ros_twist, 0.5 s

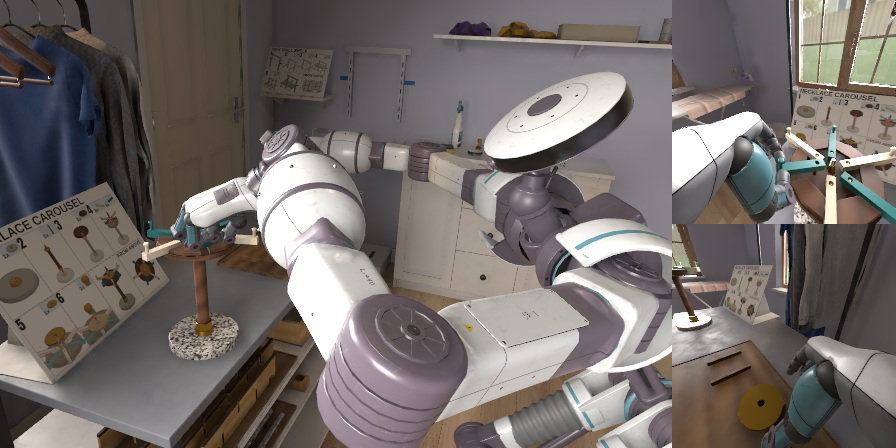R 732 -652 895, -16 47 -86, 94 34 1, 68, tips 22 -2 153, 22 119 155, 8 54 93. L 775 42 1085, 27 -36 -89, -85 -53 -4, 1, tips 25 -43 133, 28 -71 135, 8 -56 79. Base. Camera 538 864 1469, 0 -93 -37, -100 -1 4

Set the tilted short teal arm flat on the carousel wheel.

right_twist: {linear: {x: 0.000, y: 0.000, z: 0.000}, angular: {x: 0.00, y: 0.00, z: 0.00}}
right_gripper: {position: 0.068}
right_thumb: {thumb_x: 0.000, thumb_y: 0.000, thumb_z: 0.000}
right_index: {index_x: 0.000, index_y: 0.000, index_z: 0.000}
right_middle: {middle_x: 0.000, middle_y: 0.000, middle_z: 0.000}
left_twist: {linear: {x: -0.002, y: 0.001, z: -0.031}, angular: {x: -0.09, y: -0.05, z: -0.02}}
left_gripper: {position: 0.000}
left_thumb: {thumb_x: 0.000, thumb_y: 0.000, thumb_z: 0.000}
left_index: {index_x: 0.000, index_y: 0.000, index_z: 0.000}
left_middle: {middle_x: 0.000, middle_y: 0.000, middle_z: 0.000}
cmd_vel: {linear: {x: 0.000, y: 0.000}, angular: {z: 0.000}}
